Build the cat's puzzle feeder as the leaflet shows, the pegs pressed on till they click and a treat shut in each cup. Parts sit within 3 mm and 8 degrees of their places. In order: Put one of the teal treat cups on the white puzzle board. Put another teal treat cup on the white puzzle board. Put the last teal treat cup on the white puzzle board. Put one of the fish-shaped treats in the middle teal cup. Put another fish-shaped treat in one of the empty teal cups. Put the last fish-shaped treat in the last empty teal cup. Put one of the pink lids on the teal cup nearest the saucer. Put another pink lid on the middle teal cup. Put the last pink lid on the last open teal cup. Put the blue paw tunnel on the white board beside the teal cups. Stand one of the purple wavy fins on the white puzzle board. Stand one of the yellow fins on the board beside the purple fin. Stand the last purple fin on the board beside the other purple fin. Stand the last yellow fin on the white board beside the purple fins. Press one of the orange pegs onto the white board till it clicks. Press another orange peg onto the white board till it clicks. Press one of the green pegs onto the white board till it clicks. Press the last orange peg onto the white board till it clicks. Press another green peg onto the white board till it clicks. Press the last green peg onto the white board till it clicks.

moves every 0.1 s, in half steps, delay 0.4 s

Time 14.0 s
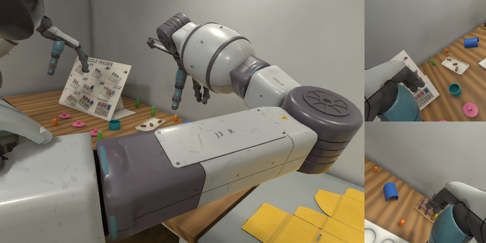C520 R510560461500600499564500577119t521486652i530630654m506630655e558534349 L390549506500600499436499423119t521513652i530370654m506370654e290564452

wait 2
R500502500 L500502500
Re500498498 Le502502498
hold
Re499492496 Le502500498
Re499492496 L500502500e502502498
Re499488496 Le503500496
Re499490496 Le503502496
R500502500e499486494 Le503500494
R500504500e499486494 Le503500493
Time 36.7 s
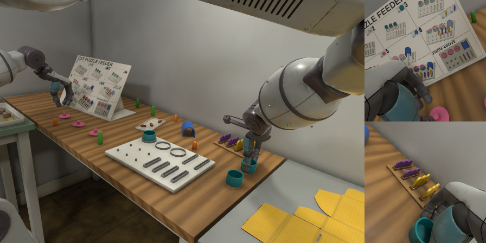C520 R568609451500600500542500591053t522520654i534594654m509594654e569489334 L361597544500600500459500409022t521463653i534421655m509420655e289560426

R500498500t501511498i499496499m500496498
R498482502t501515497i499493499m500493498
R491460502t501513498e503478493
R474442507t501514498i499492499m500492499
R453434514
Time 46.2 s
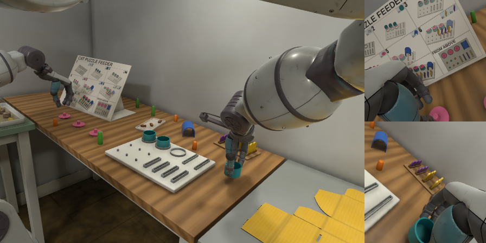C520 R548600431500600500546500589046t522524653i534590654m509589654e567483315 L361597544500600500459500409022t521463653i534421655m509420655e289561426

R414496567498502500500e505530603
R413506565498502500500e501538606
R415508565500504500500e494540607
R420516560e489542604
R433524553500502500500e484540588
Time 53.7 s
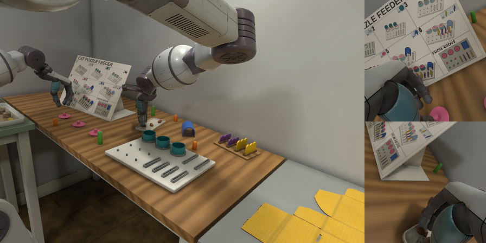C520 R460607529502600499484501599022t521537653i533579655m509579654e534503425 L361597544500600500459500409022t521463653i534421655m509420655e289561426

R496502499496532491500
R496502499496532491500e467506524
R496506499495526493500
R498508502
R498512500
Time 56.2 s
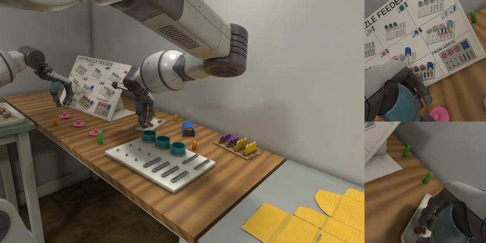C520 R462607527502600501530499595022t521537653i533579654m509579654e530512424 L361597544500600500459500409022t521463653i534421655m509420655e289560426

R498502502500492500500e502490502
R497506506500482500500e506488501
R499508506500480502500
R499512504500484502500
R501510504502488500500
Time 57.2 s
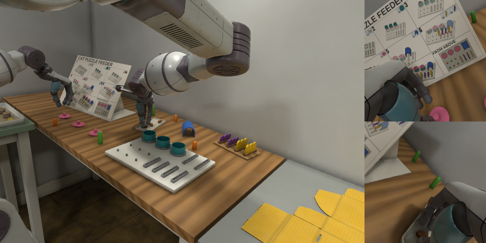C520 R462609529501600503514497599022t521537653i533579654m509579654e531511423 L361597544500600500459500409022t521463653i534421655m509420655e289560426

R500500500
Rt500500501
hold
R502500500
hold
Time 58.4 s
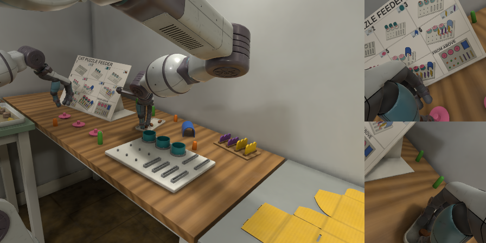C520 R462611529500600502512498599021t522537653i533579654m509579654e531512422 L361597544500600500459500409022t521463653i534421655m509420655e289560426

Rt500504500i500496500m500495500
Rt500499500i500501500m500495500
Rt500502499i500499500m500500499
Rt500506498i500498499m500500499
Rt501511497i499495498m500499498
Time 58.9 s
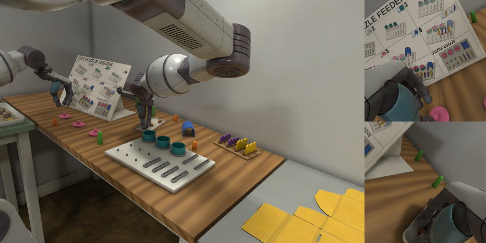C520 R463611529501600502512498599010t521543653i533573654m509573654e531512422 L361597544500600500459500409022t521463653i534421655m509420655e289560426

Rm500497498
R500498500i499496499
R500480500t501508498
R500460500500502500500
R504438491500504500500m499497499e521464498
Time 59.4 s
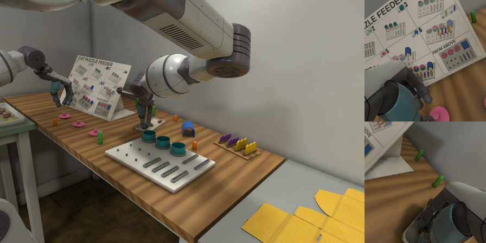C520 R463611529501600502512498599007t521544653i534572654m509572654e531512422 L361597544500600500459500409022t521463653i534421655m509420655e289560426

R511430474498508500500e531458487
R526440448498510500500e545468464
R537464419500512502500e554484441
R544486404500514502500e558494429
R547492401498514500500e552496426
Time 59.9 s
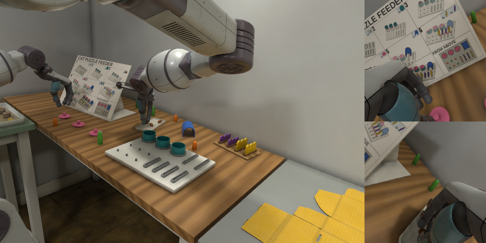C520 R463603528501600503513497599006t522545653i534572655m509571653e534508421 L361597544500600500459500409022t521463653i534421655m509420655e289560426

R547498401498514500500e549498424
R545500403498514500500e545498421
R543506402498514500500e541502420
R544508406498514500500e535502421
R540514418498512500500e529502430
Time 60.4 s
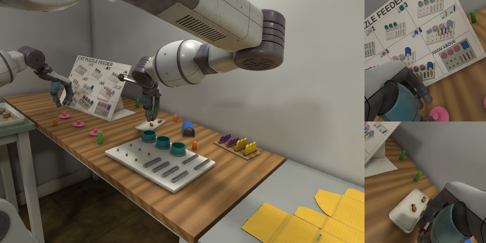C520 R473594508501600503524497597006t522545653i534572655m508571654e548503406 L361597544500600500459500409022t521463653i534421655m509420655e289560426

R531516434498508500500e521504443
R519522455498506500500e511508461
R513520474t500508498i499494498e506506479
R506514487
hold
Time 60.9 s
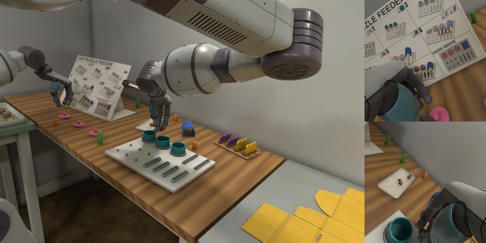C520 R484595483501600503536497593006t522545653i534572655m508571654e558504385 L361597544500600500459500409022t521463653i534421655m509420655e289560426

hold
hold
R504502503
R505500507
R505500505
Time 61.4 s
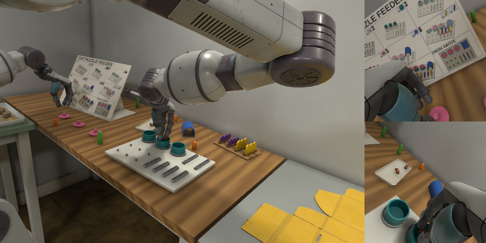C520 R487599476501600502539498592006t521545653i533572655m508571654e560505379 L361597544500600500459500409022t521463653i534421655m509420655e289561426

R502500502
hold
hold
Rt500504499i500497499m500498500
R500498500t499500500i500499500m500499500
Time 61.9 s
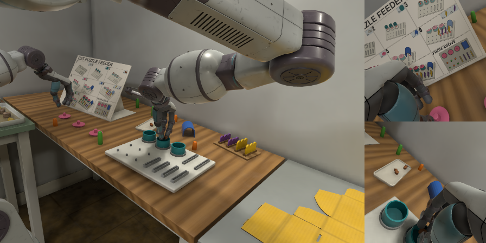C520 R488599477501600502539498592006t521545653i533572655m508571654e560505379 L361597544500600500459500409022t521463653i534421655m509420655e289560426

Rt500499500i500501500m500501500
hold
Rt500499500i500502500m500502500
Rm500502500
R500494500t500495500i500505500m500505500
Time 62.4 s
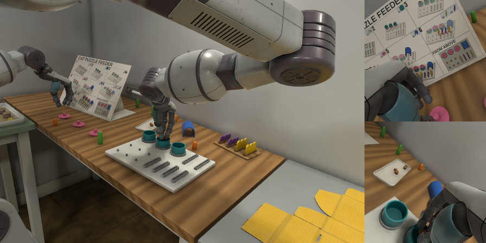C520 R488598477501600502539498592007t521544653i534572655m509571654e560505379 L361597544500600500459500409022t521463653i534421655m509420655e289560426

R498488502t500494500i500505500m500506500
R495484513m500504500
R490482531500502500500
R482484554500510502500t501499500i500501500e480500555
R474488573498516502500e465508577
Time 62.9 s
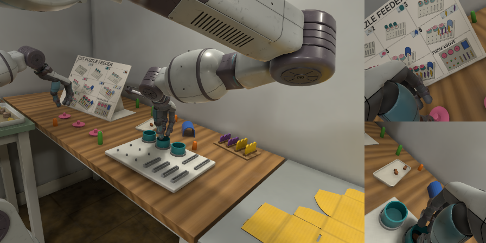C520 R488597477501600502539498592014t521541653i534576655m509576654e560505379 L361597544500600500459500409022t521463653i534421655m509420655e289560426

R469492588500522500500m500501501e453516591
R466496595500526498500e444522595
R464500597500526498500e435524596
R464502597500526500500e430524591
R466504595502528500500e427522586
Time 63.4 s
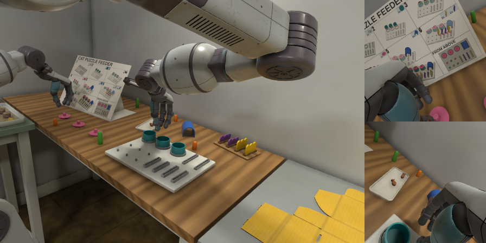C520 R484594490500600501546499589021t521537653i534579655m509578654e556505390 L361597544500600500459500409022t521463653i534421655m509420655e289560426

R468510594502528498500e421524583
R469520592500526498500e416526578
R470528586500524498500e416526570
R475536567502520498500e425528553
R483542546502518498500e438528535
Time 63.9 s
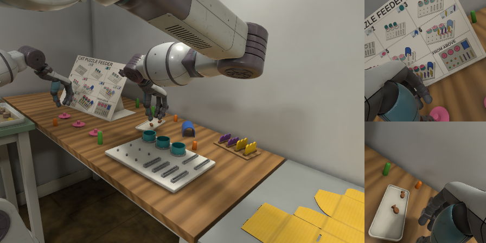C520 R475594516500600501567499574022t522537653i534579655m509580655e539510414 L361597544500600500459500409022t521463653i534421655m509420655e289560426

R493540525502512498500e458524519
R498534512502506498500e476518508
R502520502
hold
hold
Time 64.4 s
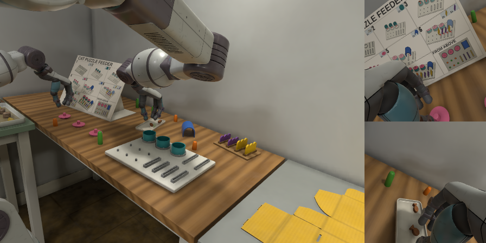C520 R468603534501600500580499560022t522537653i534579655m509580655e518517431 L361597544500600500459500409022t521463653i534421655m509420655e289560426

hold
hold
hold
R502502502
R502506502500502500500
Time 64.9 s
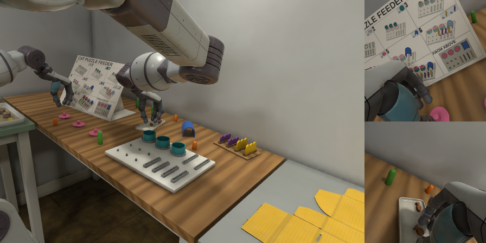C520 R468606535502600501581498559022t522537653i534579655m509580655e515520432 L361597544500600500459500409022t521463653i534421655m509420655e289560426

R502510502500504500500
R503512505500506500500
R505512505
R504510503500504500500
R502510500
R502512500
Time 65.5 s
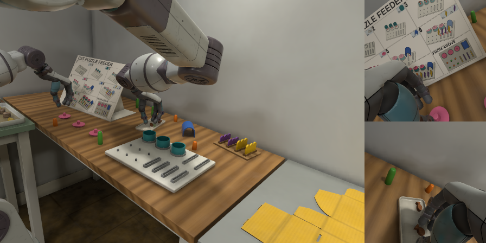C520 R468607535502600501582498557022t522537653i534579655m509580655e514520432 L361597544500600500459500409022t521463653i534421655m509420655e289560426

R500500500
hold
hold
hold
hold
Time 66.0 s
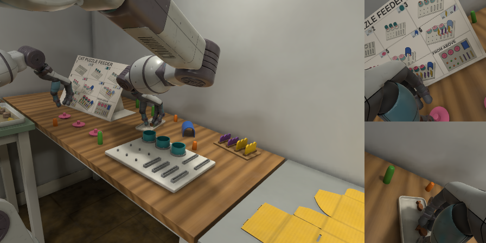C520 R469610536502600501584498555021t522537653i534578654m509580655e513522432 L361597544500600500459500409022t521463653i534421655m509420655e289560426

hold
hold
R502504500
R502508500
R500512500
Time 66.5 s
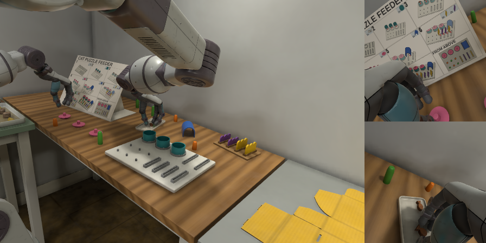C520 R469609536502600501584498555022t522537653i534579655m509580655e513522432 L361597544500600500459500409022t521463653i534421655m509420655e289560426

R498512500
R500500500
Rt500499500
hold
hold
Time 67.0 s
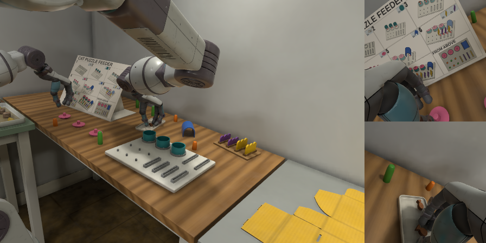C520 R469611536502600501584498555022t521537653i534579655m509580655e512523432 L361597544500600500459500409022t521463653i534421655m509420655e289560426

Rt500499500
hold
Rt500501500i500499500m500498499
R498500500t500505500i500495500m500495499
Rm500494500
R498500500t500505500i500495500
Rt500504500i500495500m500495500
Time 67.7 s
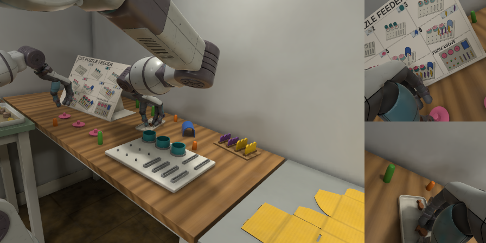C520 R469611536502600501584498555022t521537653i534579655m509580655e512523432 L361597544500600500459500409022t521463653i534421655m509420655e289560426

Rt500504500i500495500m500495500
Rt500504500i500494500m500495500
Rt500499500i500499500m500498500
Rt500504499i499498499m500499499
Rt501508497i499497498m500498498
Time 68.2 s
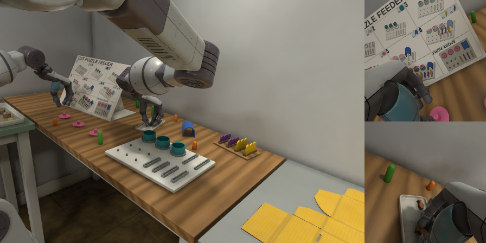C520 R469611536502600501584498555010t521542653i534573655m509573655e512523432 L361597544500600500459500409022t521463653i534421655m509420655e289560426

Rt501511497i499496498m500497498
hold
Ri499495498m500496498
hold
R500484500
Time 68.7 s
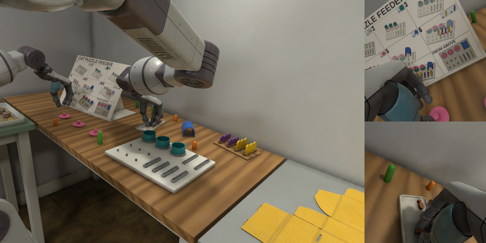C520 R469611536502600501584498555006t521543653i534570655m509570655e512523432 L361597544500600500459500409022t521463653i534421655m509420655e289560426

R500462500500498498500
R502440490500492498500
R503428474500482500500e554460484
R506440444500474502500e576460461
R510460412498468502500e589468439
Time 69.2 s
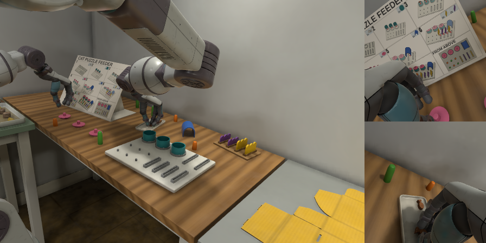C520 R469610536502600501583498555005t521544653i534570654m509570654e513523432 L361597544500600500459500409022t521463653i534421655m509420655e289561426

R510484392498466502500e590480423
R511492388500464500500e584482418
R510500390498464500500e577482415
R510508392498466502500e569482415
R510512404498470502500e557484423
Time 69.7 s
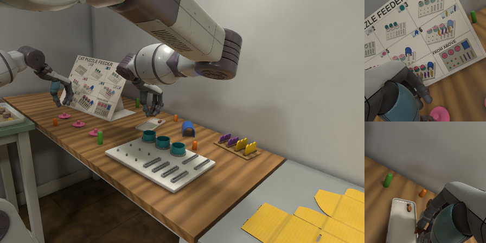C520 R470595525502600502572497569005t521544653i534570654m509570654e528514424 L361597544500600500459500409022t521463653i534421655m509420655e289560426

R509516418498474502500e545490433
R507520442498480502500
R503524464498490502500
R501518482498496502500
hold
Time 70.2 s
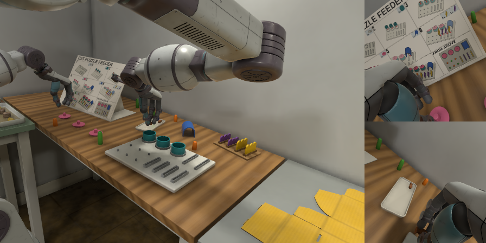C520 R473594497502600503547496588005t521544653i534570654m509570654e548509403 L361597544500600500459500409022t521463653i534421655m509420655e289560426

hold
hold
R500502502500516500500
R502502502500530500500
R502502502498536500500e477524524
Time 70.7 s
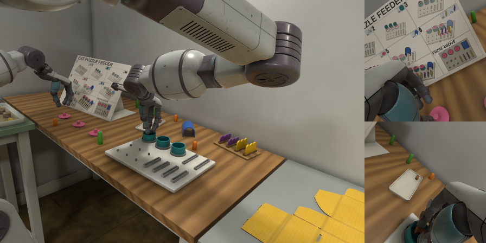C520 R474598488501600502538498592005t521544653i534570654m509570654e552510395 L361597544500600500459500409022t521463653i534421655m509420655e289560426

R501502504498534500500
R499500504500522500500
hold
R502500498500502498500
hold
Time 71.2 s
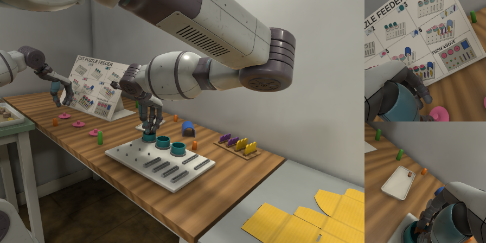C520 R474599488501600502554498584005t521544653i534570654m509570654e549513397 L361597544500600500459500409022t521463653i534421655m509420655e289561426

hold
R498498502t501507498i499497499m500497499
Rt500502500i500499500m500499500
Rt500499500i500501500m500501500
hold
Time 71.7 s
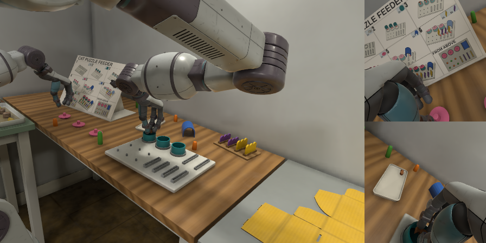C520 R474599488501600502562498578005t521544653i534570654m509570654e547516399 L361597544500600500459500409022t521463653i534421655m509420655e289561426

Rt500499500i500501500m500501500
Ri500501500m500501500
R500494500t500497500i500503500m500503500
R502488502t500494500i500507500m500508500
R501482516
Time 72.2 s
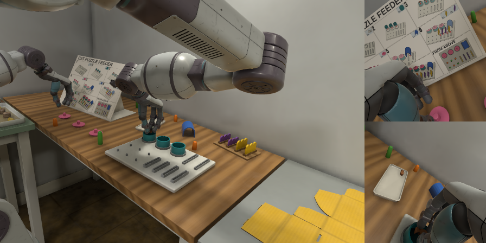C520 R474598488501600502562498578008t521543653i534571654m509571654e547516399 L361597544500600500459500409022t521463653i534421655m509420655e289561426

R500482533500502500500e492486523
R501486551500514500500e478494541
R502490564500526500500e464506552
R500496567498532500500e453516556
R501494571500534500500e448516560
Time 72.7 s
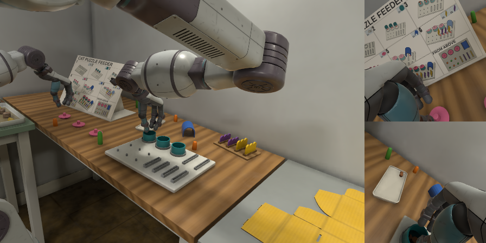C520 R474596490501600502562498578019t521538654i534577654m509578654e547515400 L361597544500600500459500409022t521463653i534421655m509420655e289561426

R501496571500536500500e444514559
R501502569500536500500e440516558
R501498571502536498500e436512557
R501502569500536498500e434512557
R501504569500536498500e431510556
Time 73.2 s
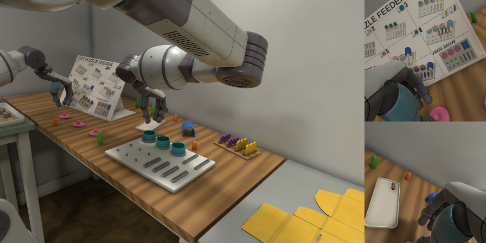C520 R474593506501600501578499563022t521537653i534579655m509579654e537516413 L361597544500600500459500409022t521463653i534421655m509420655e289560426

R501504569500536498500e427508555
R501506569500536498500e421504554
R501512569502536498500
R502518567502534498500
R500526565500534498500
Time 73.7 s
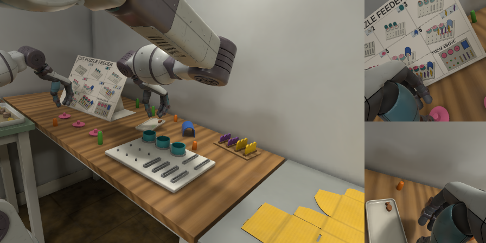C520 R475594525501600500594499533022t521537653i534579655m509579654e520519428 L361597544500600500459500409022t521463653i534421655m509420655e289561426

R502536557500534498500
R500542545503530496500
R501540527503522496500
R502530513503512496500
R504516503
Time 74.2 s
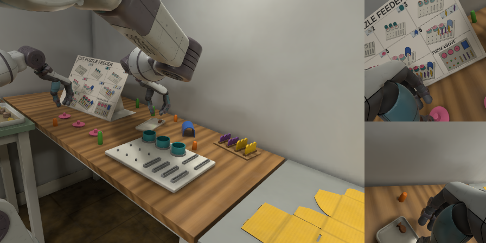C520 R475598544501600499600499500022t521537653i534579655m509579654e496520443 L361597544500600500459500409022t521463653i534421655m509420655e289561426

hold
R500502500
hold
R500502500500500502500
R502502498492500509500
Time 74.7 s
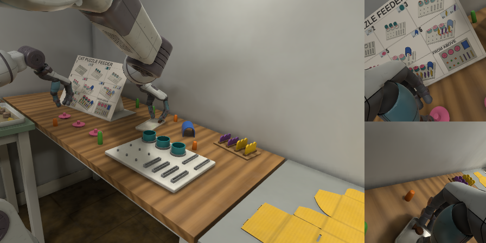C520 R475606550502600499598498483022t521537653i534579655m509579654e477521449 L361597544500600500459500409022t521463653i534421655m509420655e289561426

R505504495485502517500
R505506495485502517500
R503508496
R498510500497500504500
R500510500
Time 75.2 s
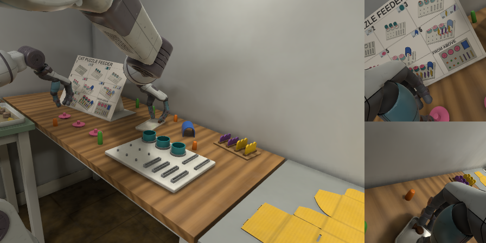C520 R476607550500600497599500483022t521537653i534579655m509579654e477521449 L361597544500600500459500409022t521463653i534421655m509420655e289561426

R500498500
hold
Ri500501501
Ri500501500
hold
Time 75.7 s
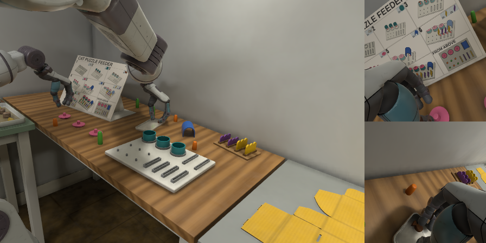C520 R476608549491599490598507481022t521537653i534578654m509579654e472519451 L361597544500600500459500409022t521463653i534421655m509420655e289560426

hold
R492500501
R483500503
R477500504
R479500504
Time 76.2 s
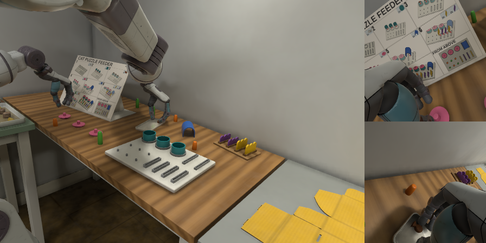C520 R476608549491599490598507482023t521536654i534579654m509579654e473519451 L361597544500600500459500409022t521463653i534421655m509420655e289561426

R485496503505498495500
R496492501510500488500
R510494502513500484500
R517498505513500486500
R515500505508500491500
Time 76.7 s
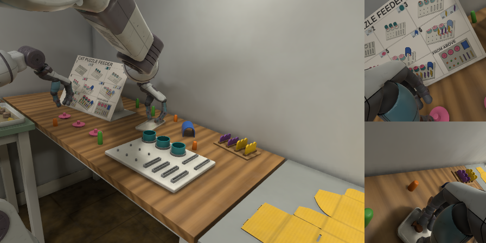C520 R471608550491599490598507482023t521536654i534579654m509579654e469518452 L361597544500600500459500409022t521463653i534421655m509420655e289561426

hold
hold
hold
R498502500
R498506500500498500500
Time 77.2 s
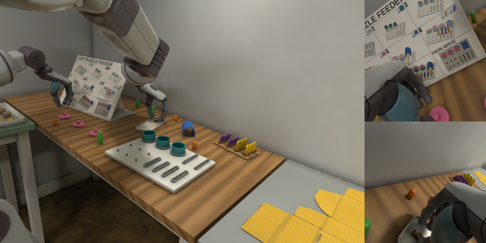C520 R474607551502600500598498482023t521536654i534579654m509579654e474521449 L361597544500600500459500409022t521463653i534421655m509420655e289561426

R496510499500494500500
R496510499500494500500
R496510499500494500500
R496510499
R498512500500498500500
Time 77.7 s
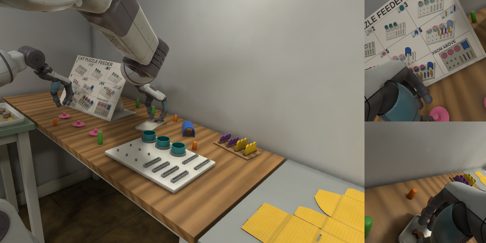C520 R474607551502600500599498483023t521536654i534579654m509579654e474521449 L361597544500600500459500409022t521463653i534421655m509420655e289561426

R500510502
R500510500
R500500500t501500500
Rt501500500
R502500500
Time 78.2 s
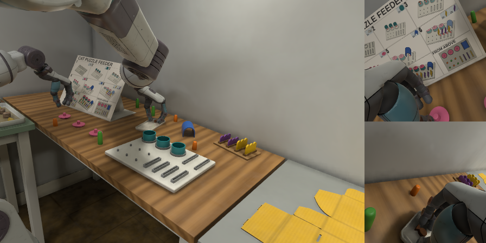C520 R473610551502600500599498487023t521536653i534579654m509579654e474523449 L361597544500600500459500409022t521463653i534421655m509420655e289561426

hold
hold
hold
Rt500502500i500499500m500498500
Rt500505500i500496500m500495500
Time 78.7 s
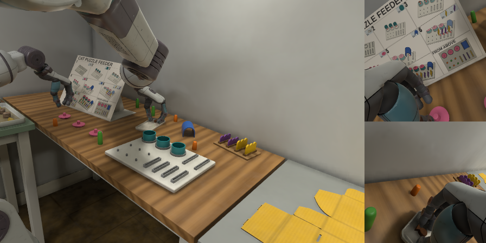C520 R473610551502600500599498487022t521537653i534579654m509579654e474523449 L361597544500600500459500409022t521463653i534421655m509420655e289561426

Rt500505500m500495500
Rt500505500i500495500m500495500
Rt500505500i500495500m500495500
Rt500505500i500495500m500495500
Rt500505500i500495500m500495500
Rt500500499i499500500m500495500
Rt500503499i499498499m500499499
